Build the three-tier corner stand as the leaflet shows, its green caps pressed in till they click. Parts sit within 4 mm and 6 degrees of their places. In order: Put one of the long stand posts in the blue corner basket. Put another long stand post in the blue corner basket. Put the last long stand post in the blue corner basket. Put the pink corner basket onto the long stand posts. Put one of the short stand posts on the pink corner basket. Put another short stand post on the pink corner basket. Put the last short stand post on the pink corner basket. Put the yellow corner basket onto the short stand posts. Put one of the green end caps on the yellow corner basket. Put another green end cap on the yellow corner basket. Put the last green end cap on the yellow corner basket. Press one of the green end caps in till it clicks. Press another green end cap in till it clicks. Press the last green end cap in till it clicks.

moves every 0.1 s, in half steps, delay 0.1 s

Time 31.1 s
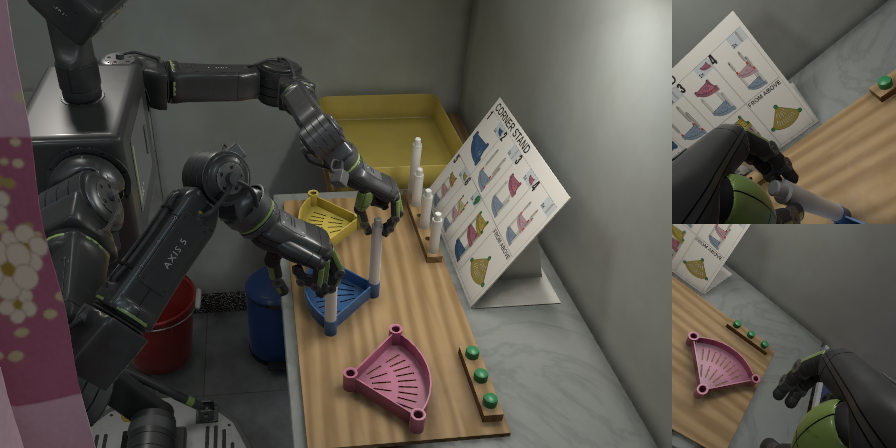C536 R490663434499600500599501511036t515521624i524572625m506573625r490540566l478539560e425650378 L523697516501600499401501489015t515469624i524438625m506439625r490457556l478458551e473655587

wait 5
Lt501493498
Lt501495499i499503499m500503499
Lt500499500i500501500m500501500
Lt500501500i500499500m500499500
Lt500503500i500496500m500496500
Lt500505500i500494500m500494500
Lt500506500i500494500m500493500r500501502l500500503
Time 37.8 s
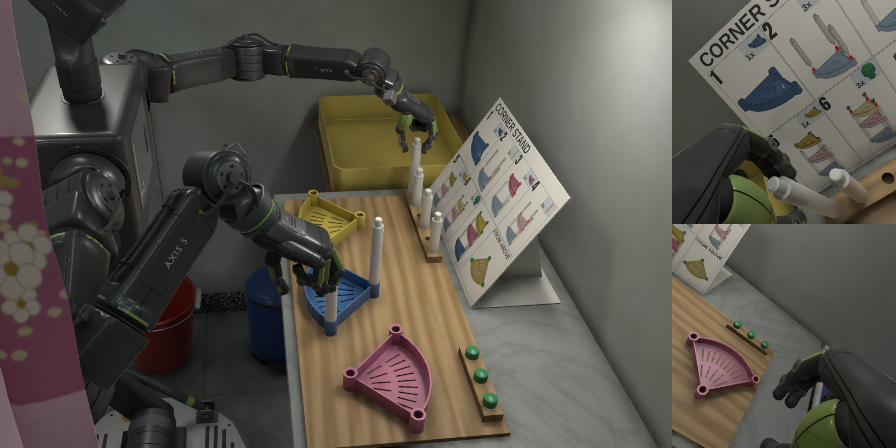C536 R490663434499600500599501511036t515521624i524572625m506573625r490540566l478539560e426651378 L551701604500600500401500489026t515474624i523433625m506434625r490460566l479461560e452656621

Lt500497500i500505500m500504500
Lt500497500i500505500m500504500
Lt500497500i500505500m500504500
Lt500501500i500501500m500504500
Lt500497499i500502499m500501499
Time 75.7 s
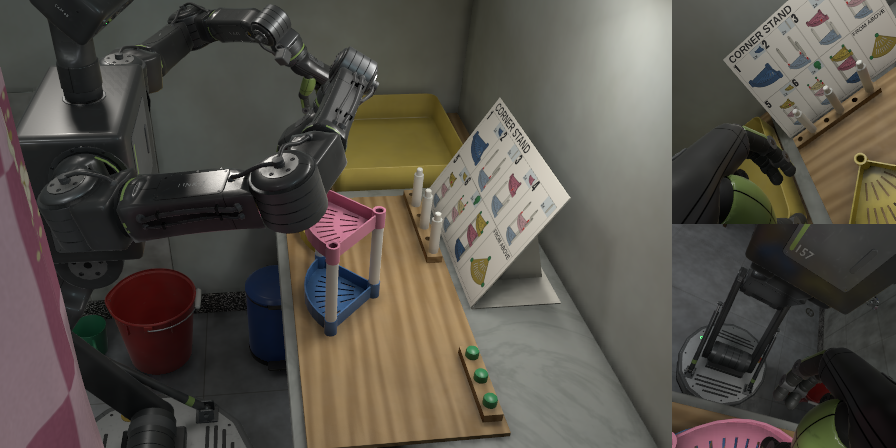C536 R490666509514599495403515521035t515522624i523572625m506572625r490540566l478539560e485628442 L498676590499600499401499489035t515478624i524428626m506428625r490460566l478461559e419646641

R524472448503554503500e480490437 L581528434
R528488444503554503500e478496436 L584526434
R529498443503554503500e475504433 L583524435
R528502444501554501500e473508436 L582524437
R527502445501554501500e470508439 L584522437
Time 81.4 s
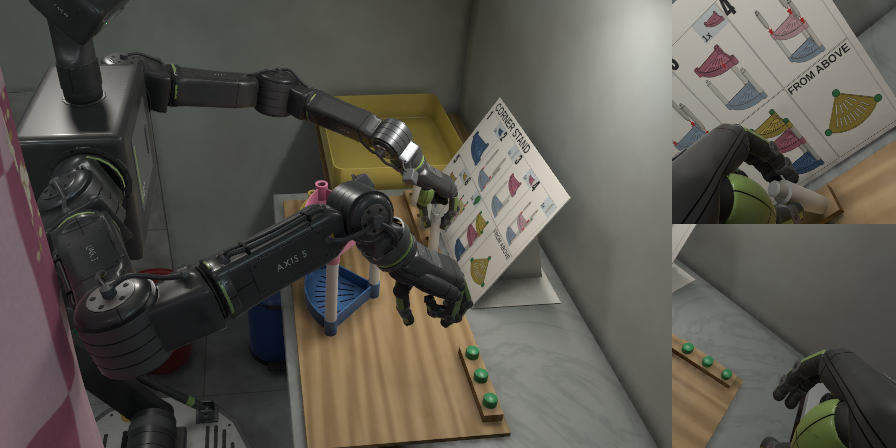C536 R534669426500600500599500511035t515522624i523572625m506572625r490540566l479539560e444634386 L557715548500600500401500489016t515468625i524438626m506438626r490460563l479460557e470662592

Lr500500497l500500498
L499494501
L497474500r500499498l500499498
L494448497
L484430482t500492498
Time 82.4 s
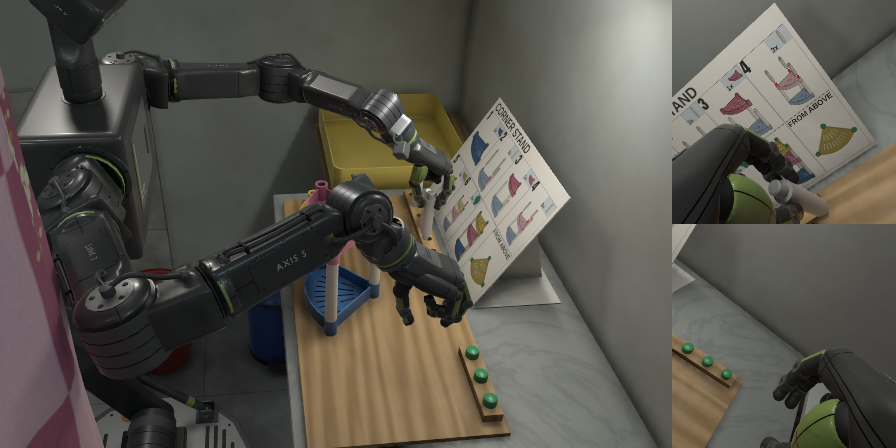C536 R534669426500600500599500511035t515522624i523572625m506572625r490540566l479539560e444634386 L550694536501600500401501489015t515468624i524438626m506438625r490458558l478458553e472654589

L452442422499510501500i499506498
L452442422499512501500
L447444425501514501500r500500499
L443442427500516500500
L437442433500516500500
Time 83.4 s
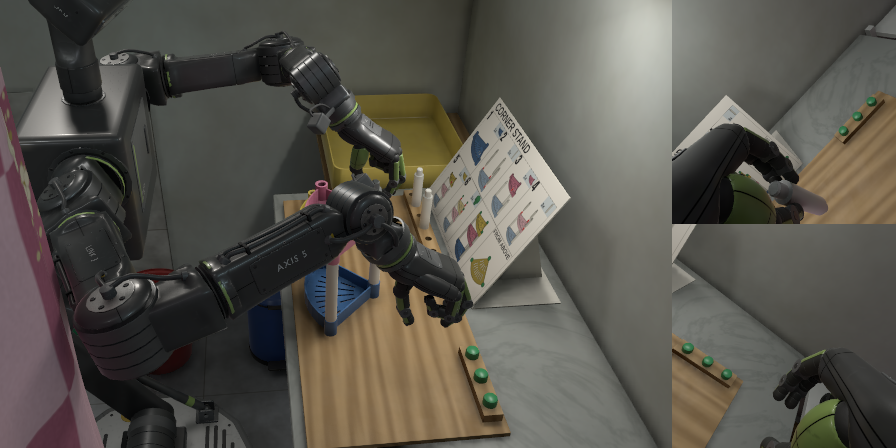C536 R534669426500600500599500511035t515522624i523572625m506572625r490540566l479539560e444634386 L517662496501600500401501513015t515468625i524438626m506438625r490458556l478458552e476636572

L420464468500504500500e488436483
L433478475e490450482
L457500487
L479516494
L493516499
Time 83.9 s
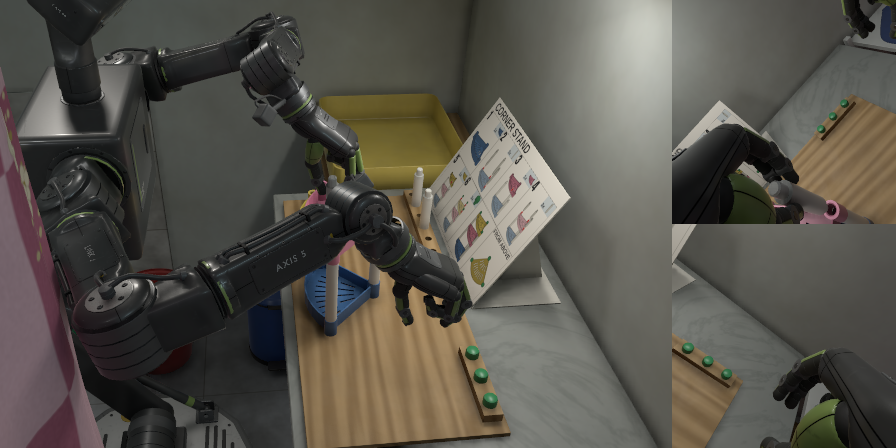C536 R533669426500600500599500511035t515522624i523572625m506572625r490540566l479539560e444634386 L501657489501600500401501515015t515468625i524438626m506438625r490458556l478458552e474625568

hold
hold
hold
L500506506499500501500
L504516507497500503500
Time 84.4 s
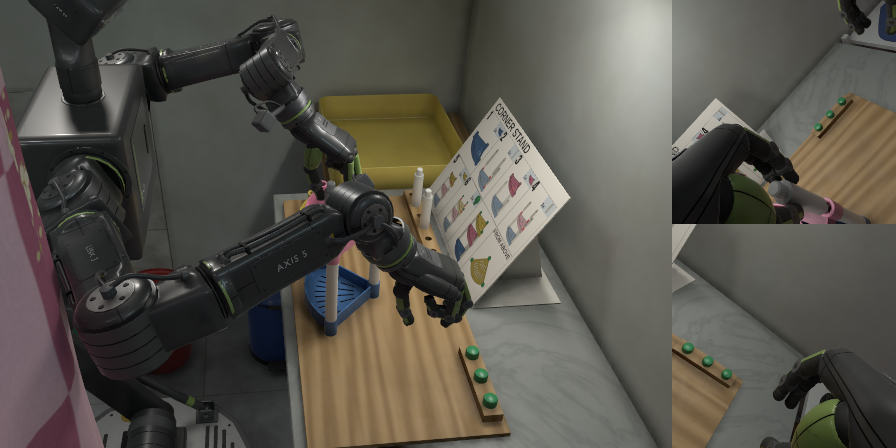C536 R534669426500600500599500511035t515522624i523572625m506572625r490540566l479539560e444634386 L501659488500600500401500516015t515468625i524438626m506438625r490458556l478458552e474626568

L504520507
L502520504
L499522501
L496524502
L497516503
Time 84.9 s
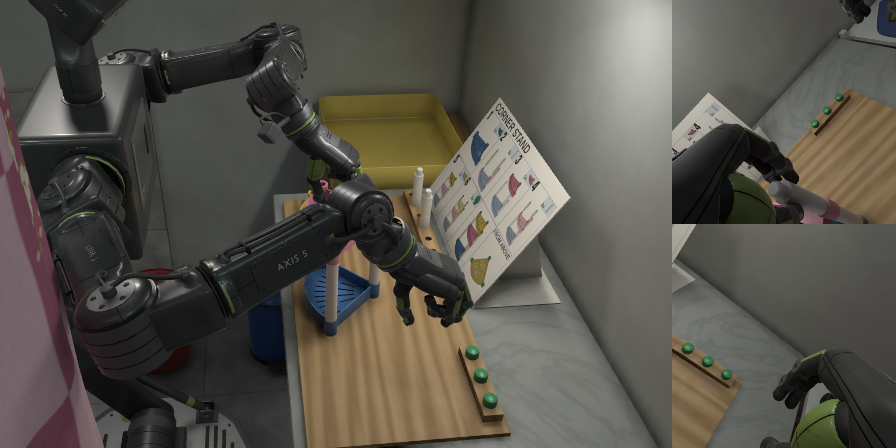C536 R534669426500600500599500511035t515522624i523572625m506572625r490540566l479539560e444634386 L502665489499600499401499516015t515468625i524438626m506438625r490458556l478458552e475630570

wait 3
Lt501495499i500503500m500502500
Lt499500500i500501500m500501500
Lt500502500i500498500m500498500
Lt500504500i500496500m500496500
Lt500507500i500492500m500492500r500501502l500500501
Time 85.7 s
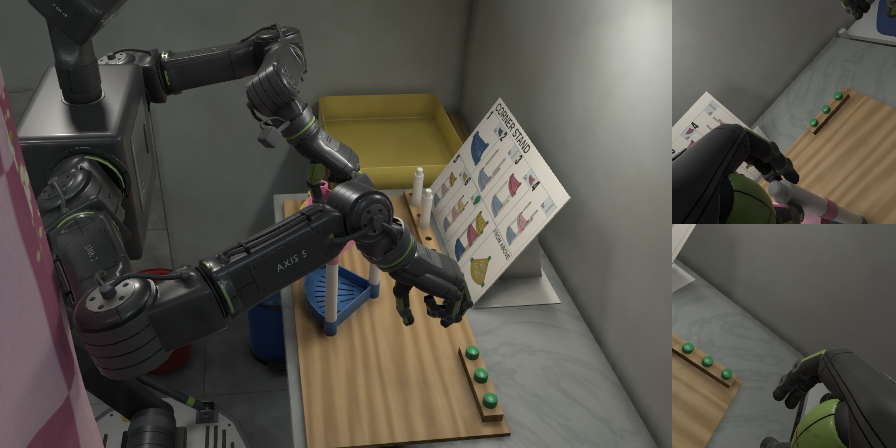C536 R534669426500600500599500511035t515522624i523572625m506572625r490540566l479539560e444634386 L502667489499600499401499516017t515470625i524438626m506438625r490458556l478458552e475631570

Lm500494500r500501504l501502503
Lt500503500i500497500m500497500r500501503l501503504
Li500500499r500501506l501501505
hold
Lr500501505l500499503
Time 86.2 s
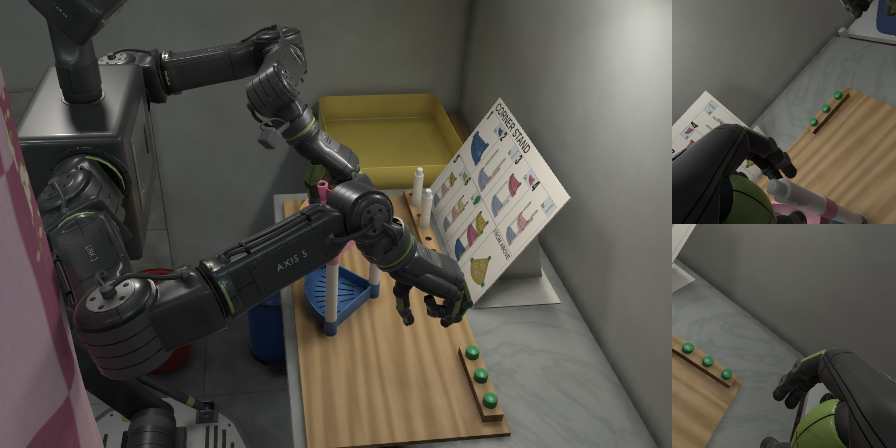C536 R534669426500600500599500511035t515522624i523572625m506572625r490540566l479539560e444634386 L502667489499600499401499516031t514476625i524431626m506431625r490459561l478461556e475631570

L496484502t501502500i500497500m500497500r500500502l500500502
L496460502r500500501
L497438503m500498500
L499424507
L506428517e485450508
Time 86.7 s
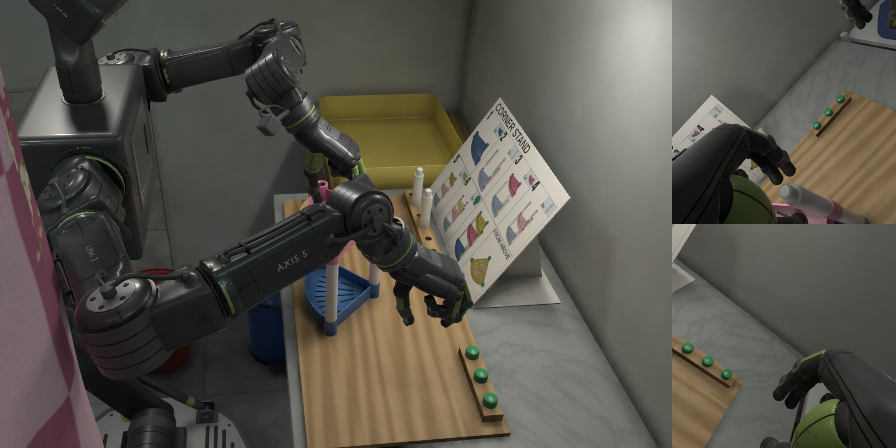C536 R534669426500600500599500511035t515522624i523572625m506572625r490540566l479539560e444634386 L502662489499600499401499516035t515478625i524428625m506428625r490460566l478461559e474627569

L517448532e485460525
L528478551e491488541
L536506567
L542528575
L545542578
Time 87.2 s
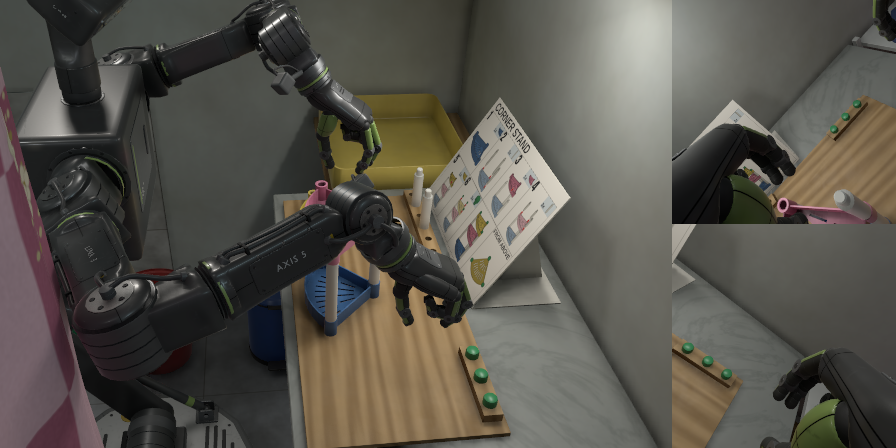C536 R534669426500600500599500511035t515522624i523572625m506572625r490540566l479539560e444634386 L507649497499600499401499516035t515478625i524428625m506428625r490460566l478461559e471621578

L545550581
L545550578
L545550578
L546550579
L548546578
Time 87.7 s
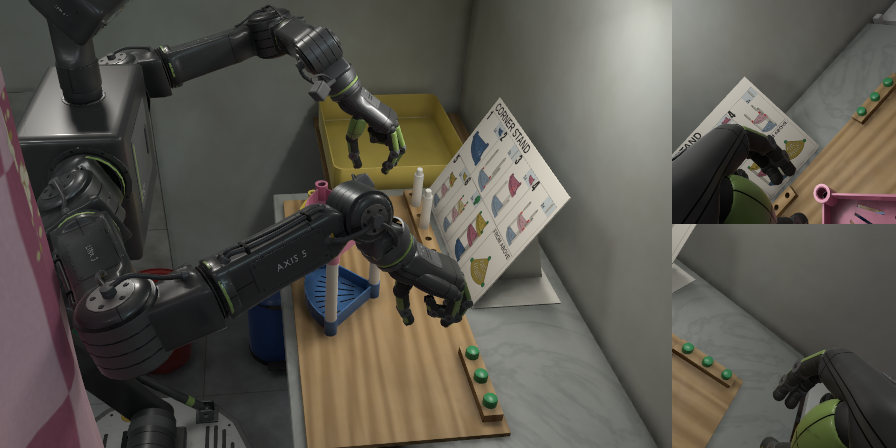C536 R534669426500600500599500511035t515522624i523572625m506572625r490540566l479539560e444634386 L521663520499600499401499516035t515478625i524428625m506428625r490460566l478461559e469631595

L549546579
L550542578
L552542579
L553540580
L552538579500500497500
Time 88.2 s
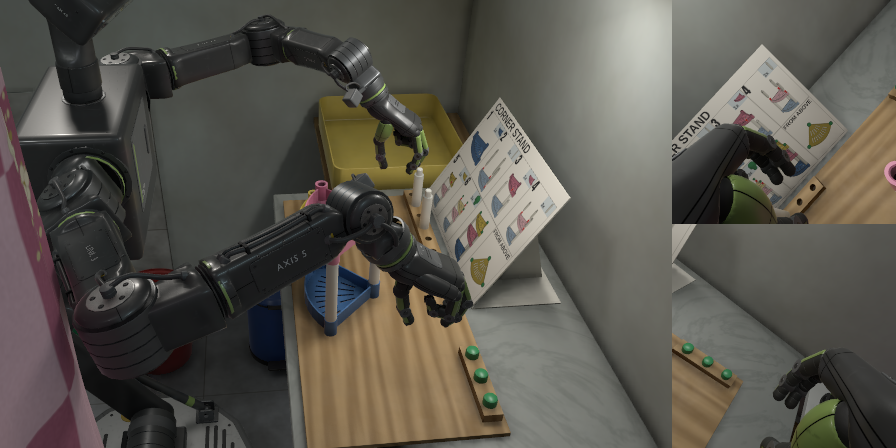C536 R534669426500600500599500511035t515522624i523572625m506572625r490540566l479539560e444634386 L535676542498600499401499516035t515478625i524428625m506428625r490460566l478461559e465640607

L552540579
L553544578501498499500
L550548575501498499500
L544554567
L534556551
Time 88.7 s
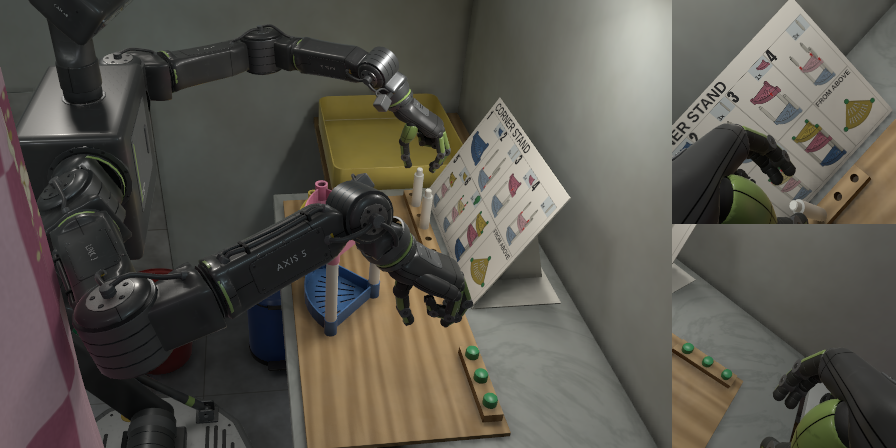C536 R534669426500600500599500511035t515522624i523572625m506572625r490540566l479539560e444634386 L550689563499600500401499515035t515478625i524428625m506428625r490460566l478461559e463647610

L518552531500500497500
L506538514
hold
hold
L497496500
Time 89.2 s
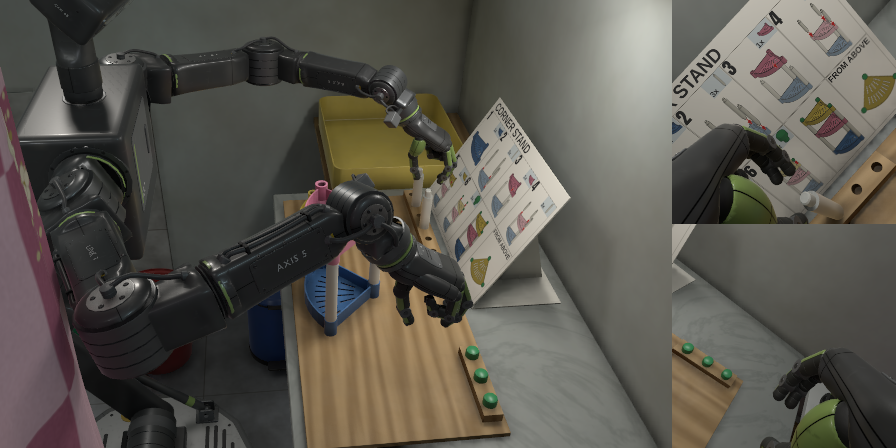C536 R534669426500600500599500511035t515522624i523572625m506572625r490540566l479539560e444634386 L555700571500600500401500515035t515478625i524428625m506428625r490460566l478461559e462653610

hold
L497508503t500496499i499501500m500501500
L496526502t500491498i499503499m500503499r500500498l501500499
L496542502t500497500i500501500m500501500r500500501l501500500
L496550502t500496499i500501500m500502499r500500499l500500499
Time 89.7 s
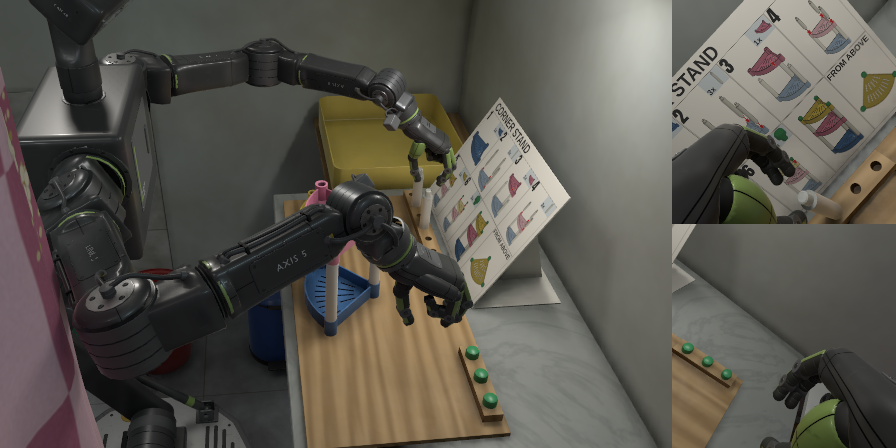C536 R534669426500600500599500511035t515522624i523572625m506572625r490540566l479539560e444634386 L555703570500600500401500515030t515474624i523429625m506429625r490460565l479461559e462654610

L496548502t500495499i500503500m500503499r500500497l500500497
L496542502t500503501i500501501m500501501r500500501l500500501
L497526500r500500502
L497510500i500499500m500499501l500500502
Lt500502500
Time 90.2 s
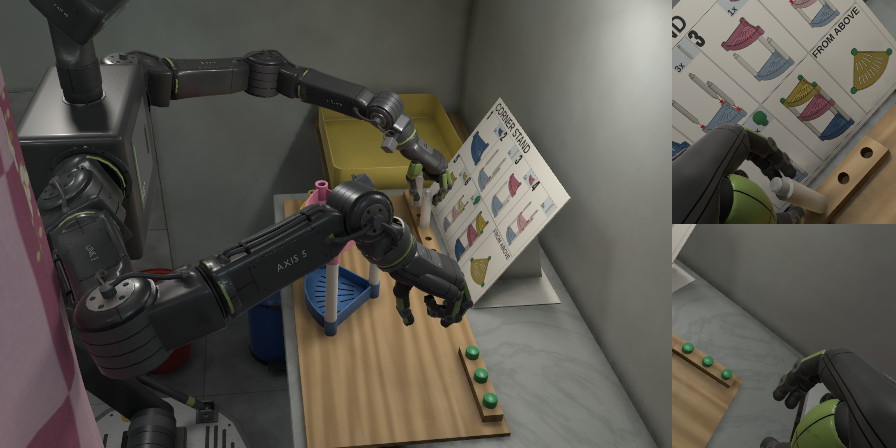C536 R534669426500600500599500511035t515522624i523572625m506572625r490540566l479539560e444634386 L554715570500600500401500515028t515473624i523431626m506431625r490460565l479461559e462660609

Lt500494500i500506500m500506500
Li500504500
Li500505500m500506500
Lt500495500i500506500m500506500
Lt500497500m500506500
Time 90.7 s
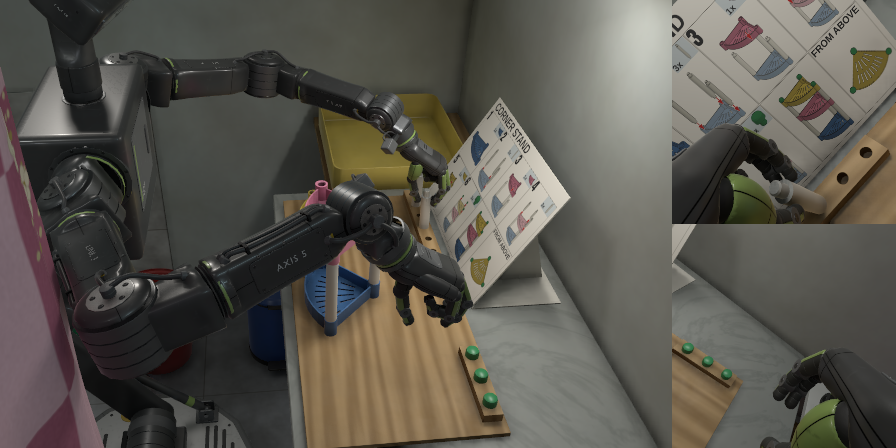C536 R534669426500600500599500511035t515522624i523572625m506572625r490540566l479539560e444634386 L554715570500600500401500515019t515470625i523435625m506437626r490460566l478461559e462660609

Lt500498499i500501499m500502499
L497500503t500492498i500501499m500502498r500500499l501500499
Lt501488497i499503499m500503498r500500497l501500497
Lm500504498
Li499505499m500506498r500500497l501500497
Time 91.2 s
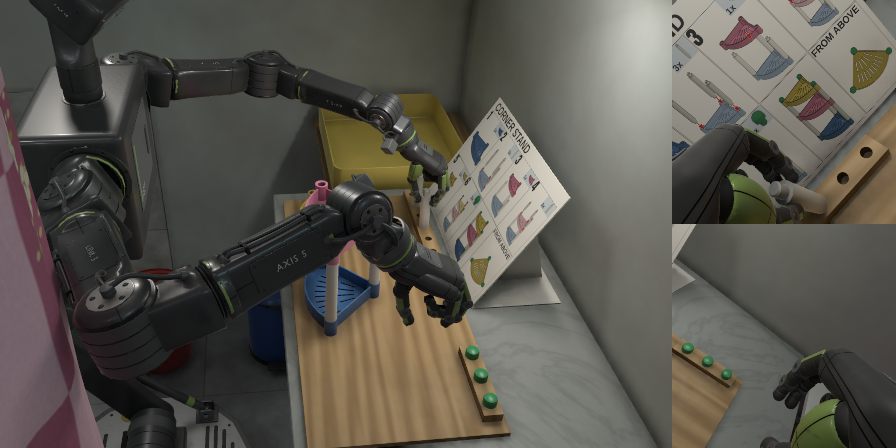C536 R534669426500600500599500511035t515522624i523572625m506572625r490540566l479539560e444634386 L554715570500600500401500515016t515469625i524437625m506438626r490460565l479461559e462660609

Lr500500497
Ll500500498
Lr500500497l500500498
L499494501
L497474500r500499497l500499498
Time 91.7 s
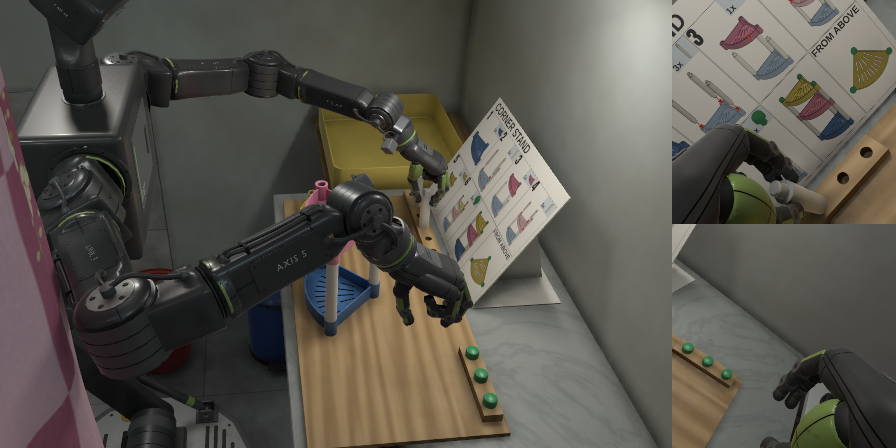C536 R534669426500600500599500511035t515522624i523572625m506572625r490540566l479539560e444634386 L554715570500600500401500515015t515468625i524437626m507439626r490460560l479460554e462660609

L494448500
L484426496
L473416488r500499499l500499499
L458414480
L444416475
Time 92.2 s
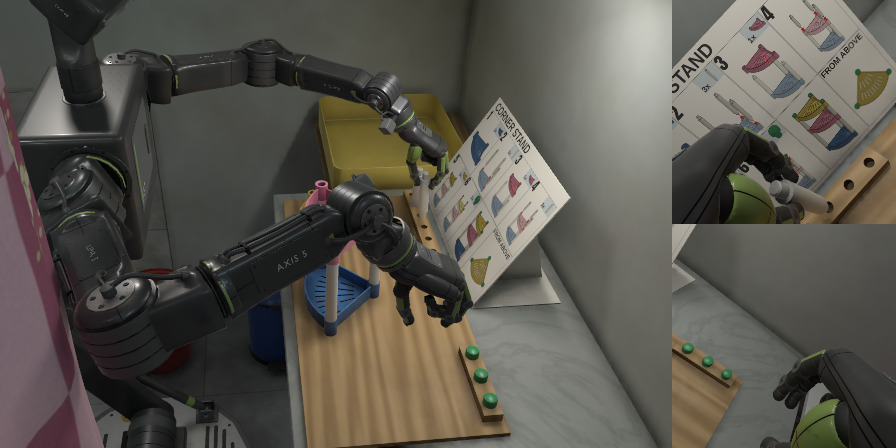C536 R534669426500600500599500511035t515522624i523572625m506572625r490540566l479539560e444634386 L552701569500600500401501515015t515468625i524437626m507439626r490459557l478459552e461653612

L435424469r499499499l500499499
L430428464
L425436463
L421438461
L421440461
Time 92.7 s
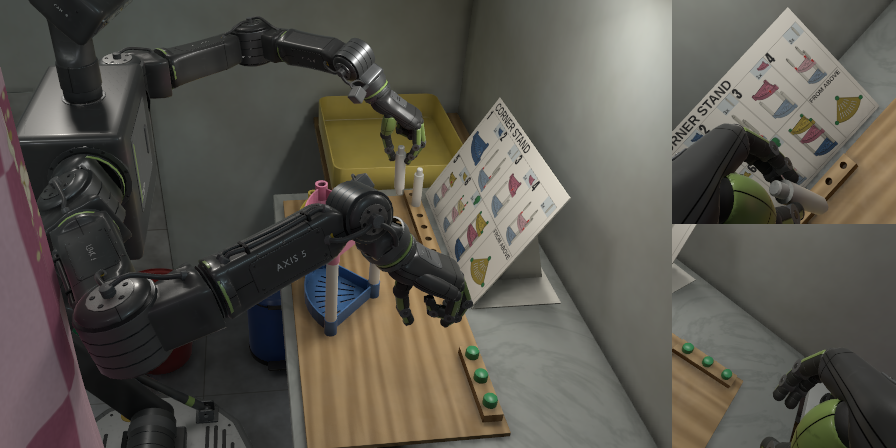C536 R534669426500600500599500511035t515522624i523572625m506572625r490540566l479539560e444634386 L535681560501600500401501515015t515468625i524437626m507439626r490458556l478458551e456644618

L422440460
L420442460
L420444460
L418448459
L418452459
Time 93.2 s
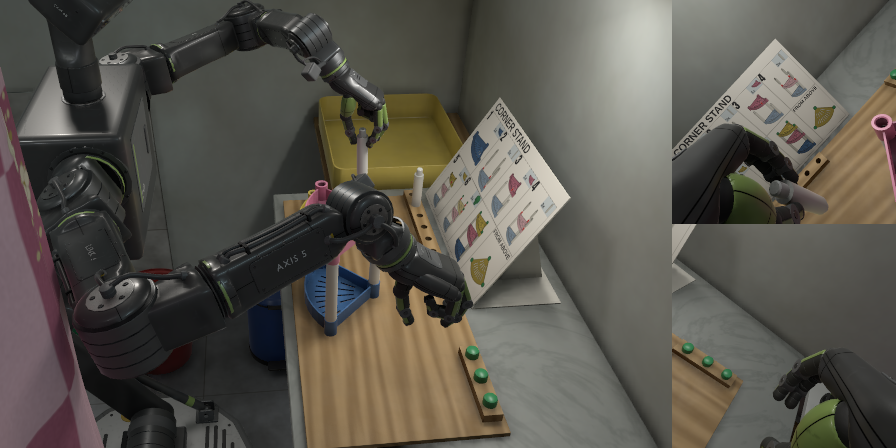C536 R534669426500600500599500511035t515522624i523572625m506572625r490540566l479539560e444634386 L514665548501600499401501515015t515468625i524437626m507439626r490458556l478458551e454636619

L424464464
L434476468
L456494480501500501500
L476510491
L490510499
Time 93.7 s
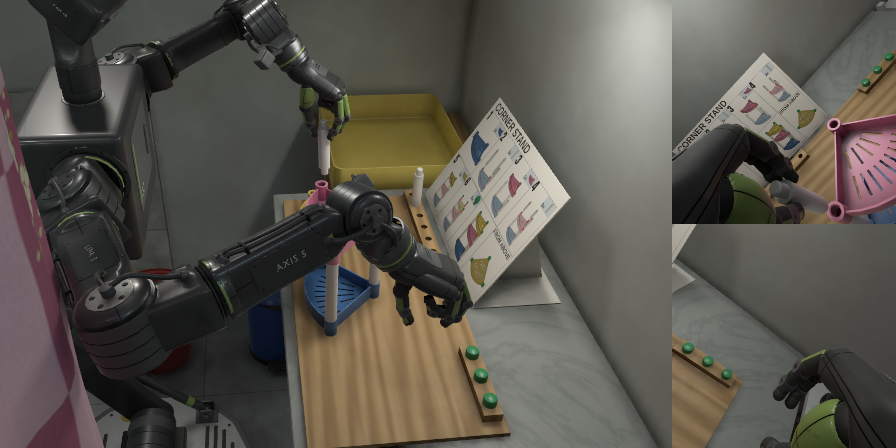C536 R534669426500600500599500511035t515522624i523572625m506572625r490540566l479539560e444634386 L496657539501600500401501515015t515468625i524437626m507439626r490458556l478458551e456629616

L496502502499502501500
L499498501
hold
L499500501
L501508501499500501500
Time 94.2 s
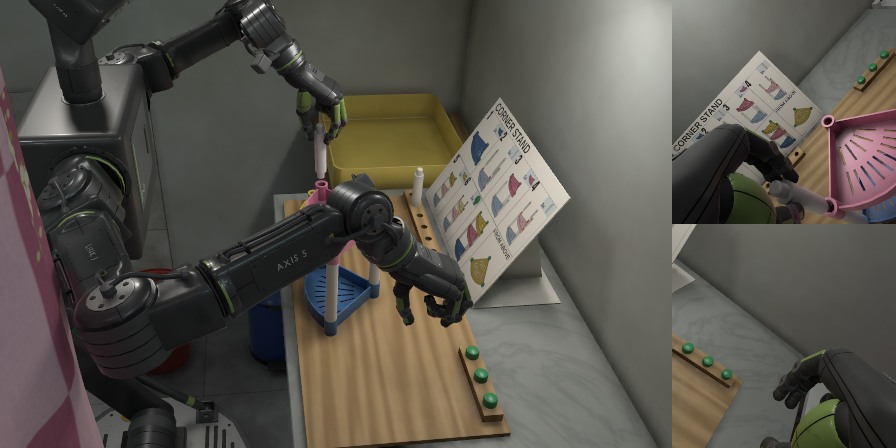C536 R534669426500600500599500511035t515522624i523572625m506572625r490540566l479539560e444634386 L495659538500600500401500516015t515468625i524437626m507439626r490458556l478458551e456630616

L504516501497500503500
L501520501
L499520501
L497522503
L497524503
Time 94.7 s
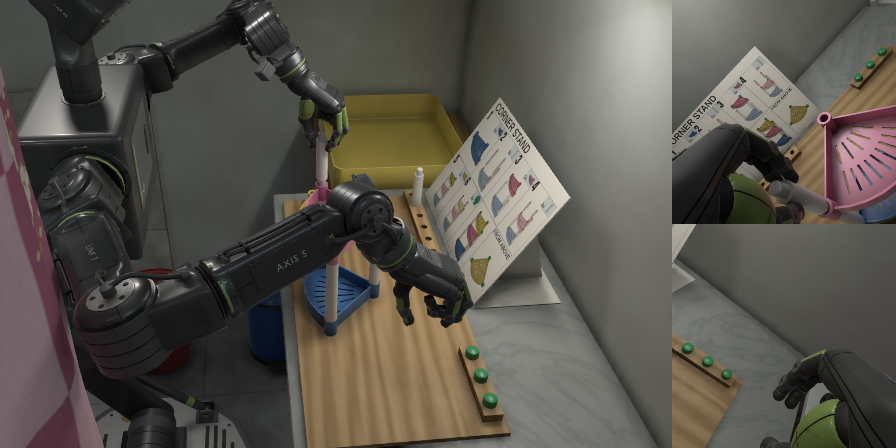C536 R534669426500600500599500511035t515522624i523572625m506572625r490540566l479539560e444634386 L496663538498600499401499516015t515468625i524437626m507439626r490458556l478458551e456632616

L496516502
hold
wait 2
Lt500495499i500503499m500503499
Lt500501500i500501500m500501500
Lt500502500i500498500m500498500
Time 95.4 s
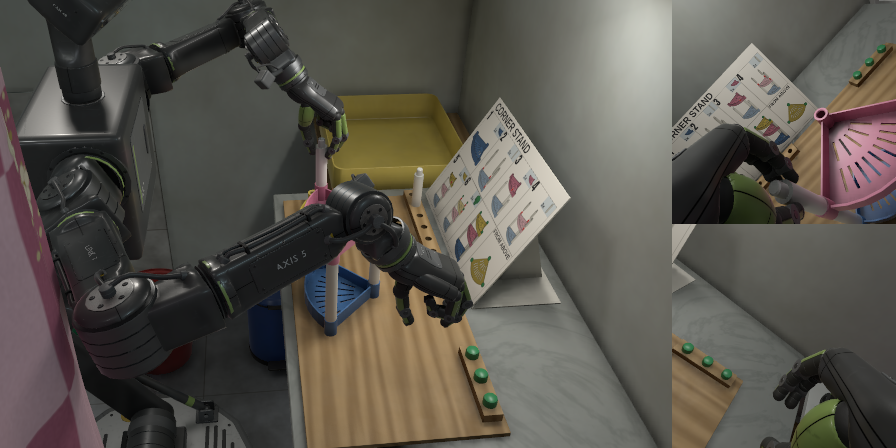C536 R534669426500600500599500511035t515522624i523572625m506572625r490540566l479539560e444634386 L496666538499600499401499516015t515468625i524437626m507439626r490458556l478458551e456634617

Lt500504500i500495500m500495500
Lt500507500i500491500m500491500r500501502l500501501
L499498501i500495500r501503503l501502505
Lt500503500m500497500r500501506l500501503
Lr500500504l501501505
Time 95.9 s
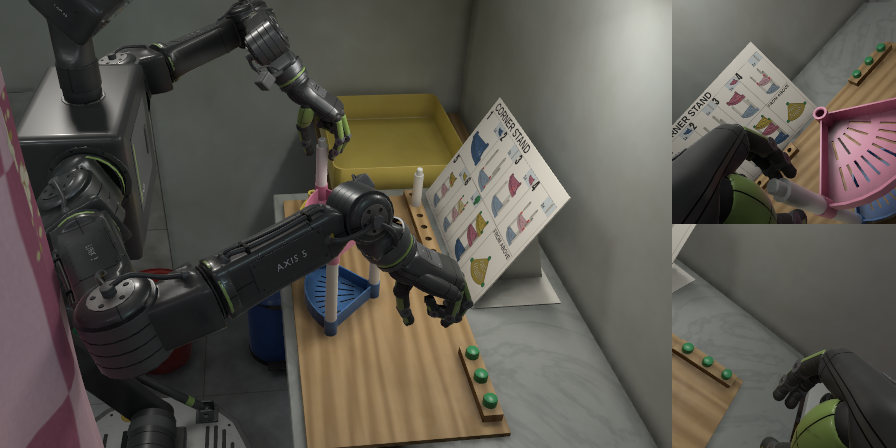C536 R534669426500600500599500511035t515522624i523572625m506572625r490540566l479539560e444634386 L496667538498600499401499516031t515476625i524430626m507430626r490459558l478459553e456634617

Lr500501503l500500503
Lr500500502l500500502
L497484503t500502500i500498500m500498500r500500502l500500502
L497456503r500500502
L497434503r500500502
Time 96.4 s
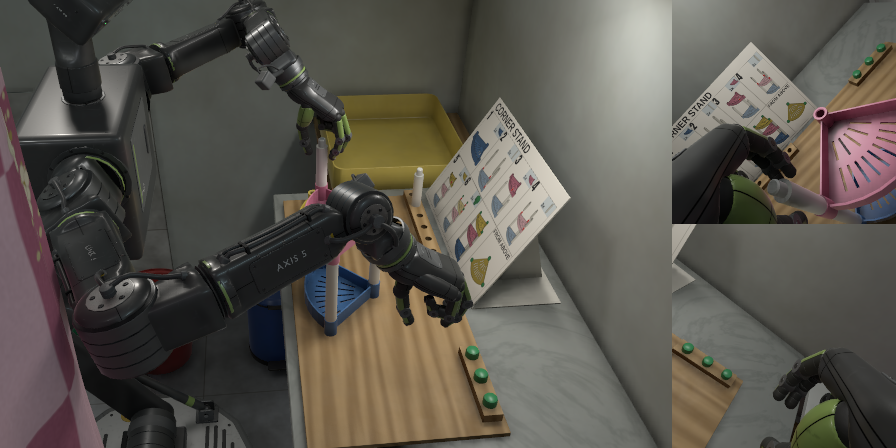C536 R534669426500600500599500511035t515522624i523572625m506572625r490540566l479539560e444634386 L496666538499600499401499516032t515477625i524430626m507430626r490460563l478460558e456634617

L500426506l500501501
L509442514t500500499r500499501
L523472528l501501501
L537508540
L548540548
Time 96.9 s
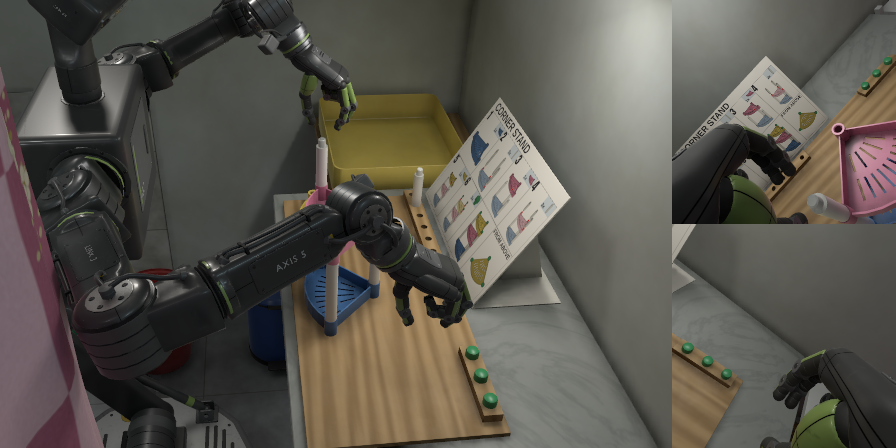C536 R534669426500600500599500511035t515522624i523572625m506572625r490540566l479539560e444634386 L499652541499600499401499516035t515478624i524428626m507428626r490460566l478461560e455628616

L555562555500498500500
L557570559500496500500
L558570560500492497500
L558564560500490497500
L563560565501488499500
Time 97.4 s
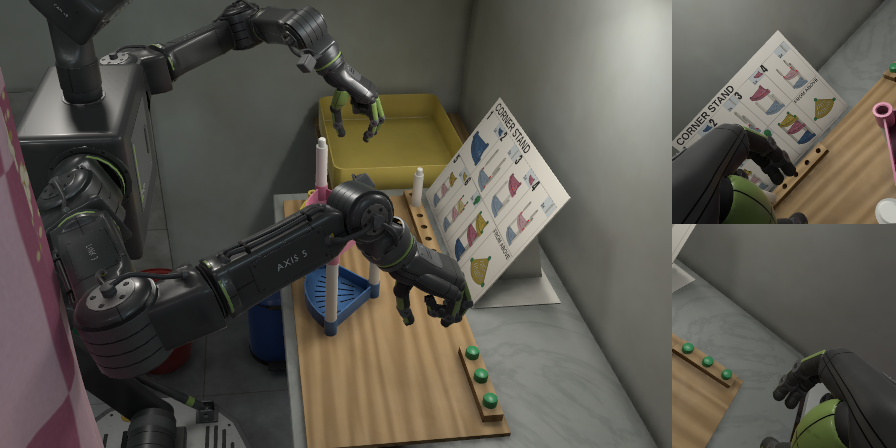C536 R534669426500600500599500511035t515522624i523572625m506572625r490540566l479539560e444634386 L514667555498600499401499513035t515478624i524428626m507428626r490460566l479461560e451639623

L566554567501488499500
L569548567500486497500
L569544570500486497500
L569542570501486499500
L570540569501486499500
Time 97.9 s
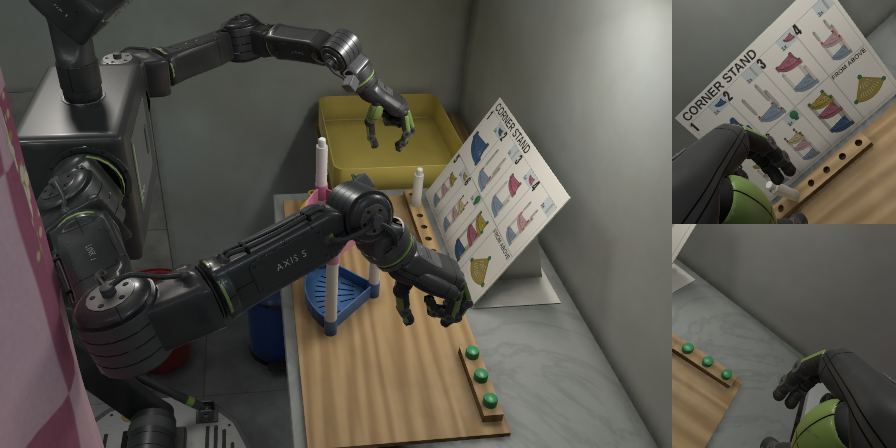C536 R534669426500600500599500511035t515522624i523572625m506572625r490540566l479539560e444634386 L533683574499600499400499501035t515478624i524428626m507428626r490460566l479461560e450646624

L569544567500488497500
L564546563500490497500
L550548549501492499500
L529544530501494499500
L512532514
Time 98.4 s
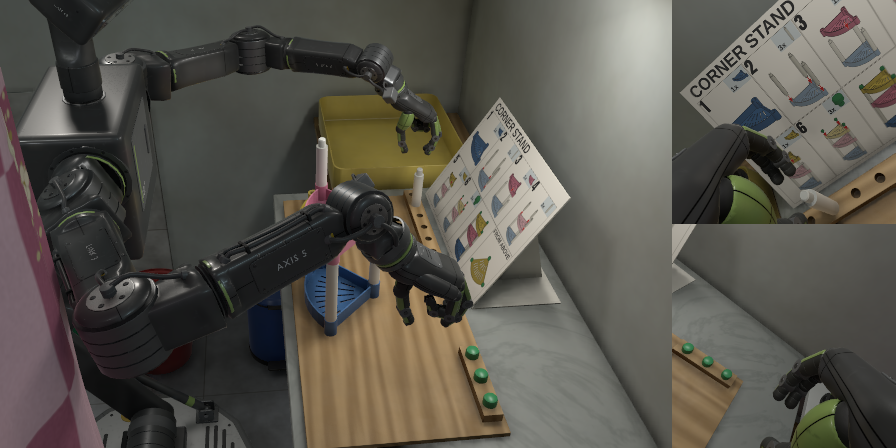C536 R534669426500600500599500511035t515522624i523572625m506572625r490540566l479539560e444634386 L550696591499600500400499491035t515478624i524428626m507428626r490460566l479461560e455651619

L503512503
hold
hold
hold
hold
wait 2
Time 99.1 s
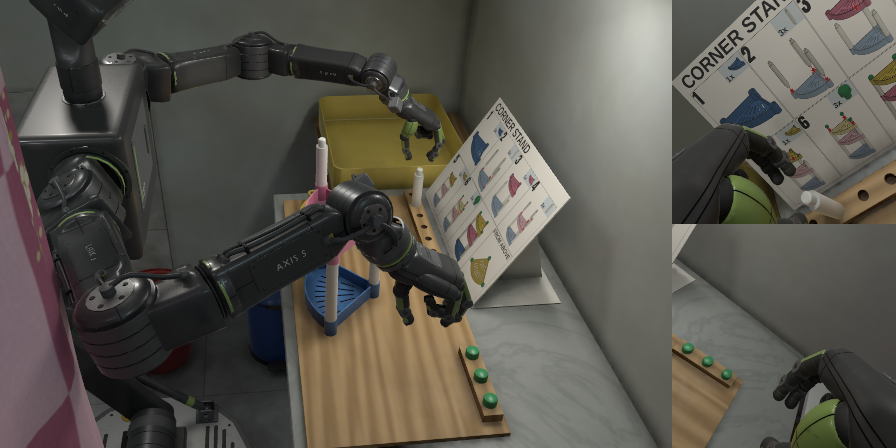C536 R534669426500600500599500511035t515522624i523572625m506572625r490540566l479539560e444634386 L552700593500600500401500489035t515478624i524428626m507428626r490460566l479461560e456653618

L497496500
hold
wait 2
L497518500t500498500i500503499m500502499
L496536499t500494499i499505499m499505498r500500498l500500498
L497550500t500499500i500502500m500502500r500501500l500500499
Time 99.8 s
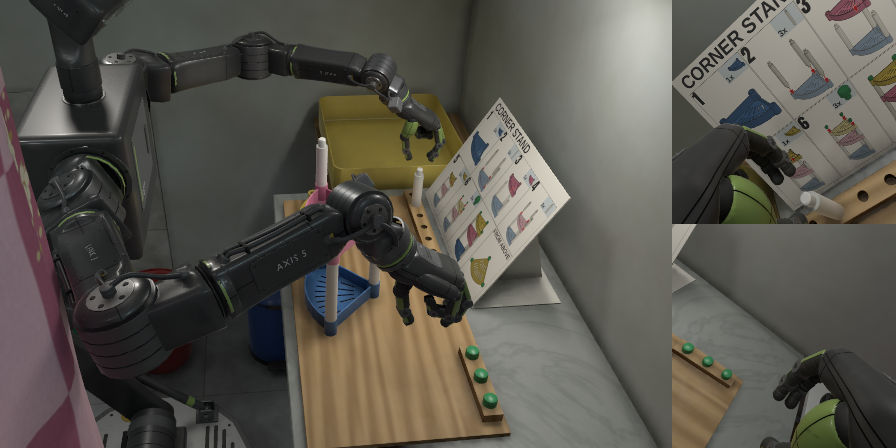C536 R534669426500600500599500511035t515522624i523572625m506572625r490540566l479539560e444634386 L552701593500600500401500489034t515478624i524429625m507429626r490460566l479461560e456654618

L497552500t500496500i500502500m500502500r500500499l500500499
L497546500t500500501i500499500m500499500r500500501l500500501
L497536500t500501500i500499500m500499500
L499520501t500502500
hold
